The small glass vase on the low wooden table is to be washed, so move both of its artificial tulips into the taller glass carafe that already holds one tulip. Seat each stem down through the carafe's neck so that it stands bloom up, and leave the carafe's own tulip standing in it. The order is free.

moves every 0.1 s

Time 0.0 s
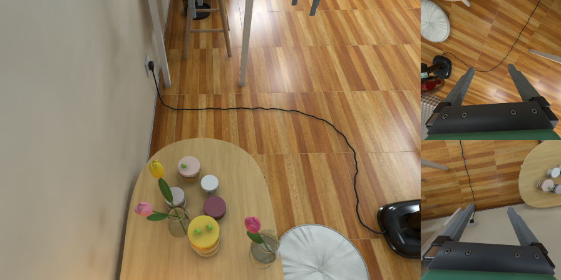C554 R487642494504600492476494403080e479539542 L580642493498600491448506585080e579539542

hold
B502500500
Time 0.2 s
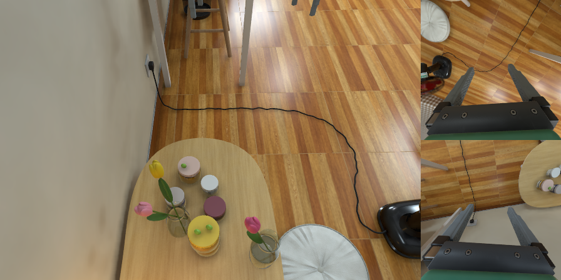C554 R487642494504600492476494403080e479539542 L580642493498600491448506585080e579539542

B508501501
B517503501
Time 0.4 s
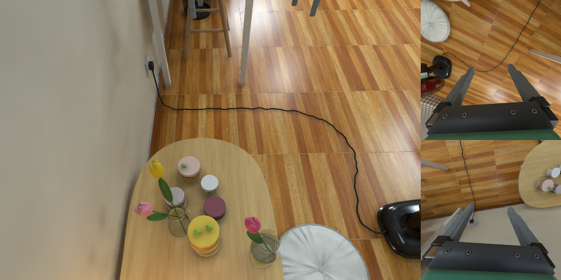C554 R487642492504600492476494403080e480539541 L580642492498600491448506585080e579539541

B526504502
B535505503
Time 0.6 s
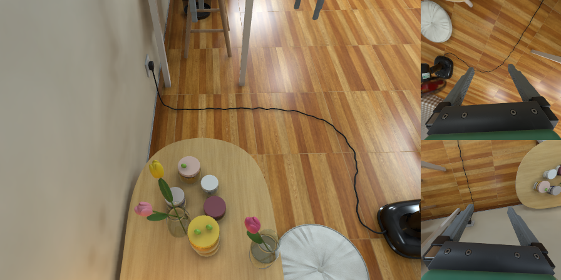C554 R488642486504600492477494403080e480539536 L581642486498600491448506585080e580539536

B542506504
B549507504
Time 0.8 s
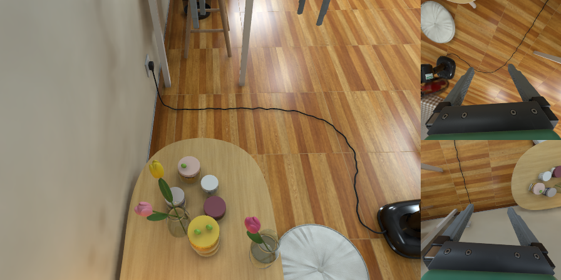C554 R490642476505600492477493403080e482539527 L583642476498600491447506585080e581539528

B555508504
B560509504
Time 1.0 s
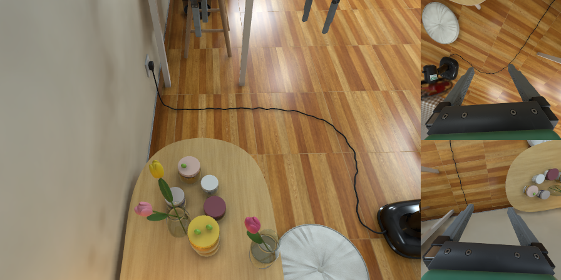C554 R492642464505600492478493403080e484539515 L585642465498600491447506584080e583539517

B565510505
B568510506
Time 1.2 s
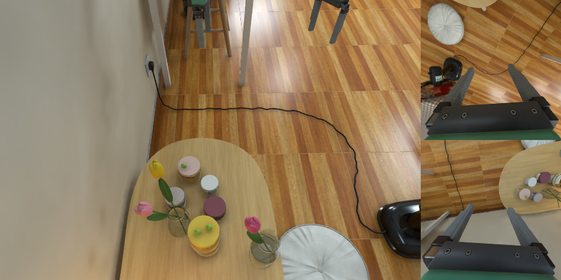C554 R495642450505600492479494403080e486539501 L588642451498600491446506584080e586539504

B570511506
B571511506
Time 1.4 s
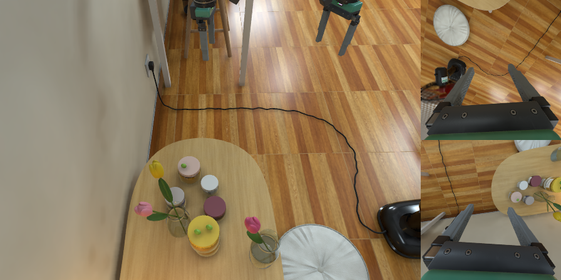C554 R498642434505600492479493402080e489539486 L591642437498600491445506583080e588539489

B571511506
B570510505
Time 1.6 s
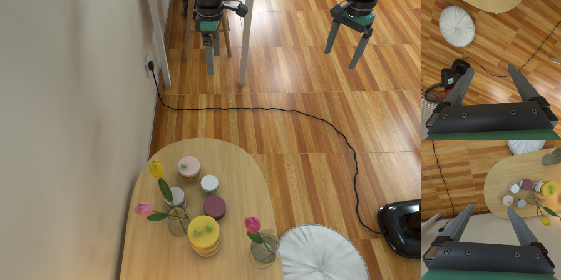C554 R502642419505600492480493402080e492539470 L595642422498600491444506583080e591539475

B568510505
B565510505
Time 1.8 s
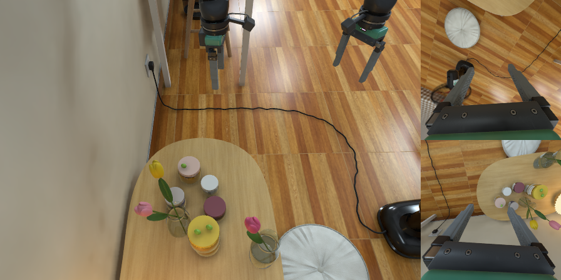C554 R505642404505600492481493402080e495539456 L598642408498600491444506582080e594539461

B561509505
B556508505
